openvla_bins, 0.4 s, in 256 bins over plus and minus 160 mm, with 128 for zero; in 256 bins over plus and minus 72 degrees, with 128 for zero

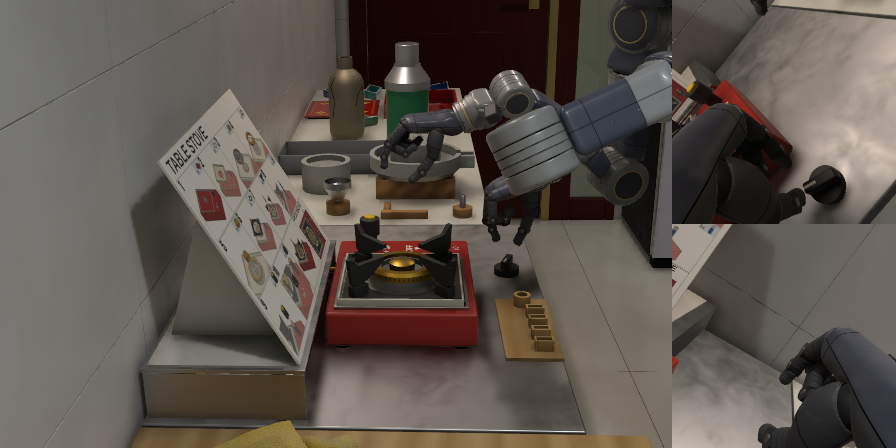R 115 -99 1610, -45 86 25, -89 -45 -5, 26, tips 15 18 125, 15 75 125, 6 44 74, -10 41 66, -21 39 60. L 286 19 1499, -1 94 34, 92 15 -38, 11, tips 15 -29 125, 15 -65 126, 7 -44 74, -10 -40 66, -22 -39 59. Base. Camera 605, -3 -94 -34

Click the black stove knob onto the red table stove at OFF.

128 128 128 128 128 128 70 128 128 128 128 128 128 128 128 128 128 128 128 128 128 128 130 136 140 129 130 128 29 128 128 128 128 128 128 128 128 128 128 128 128 128 128 128 128 128 128
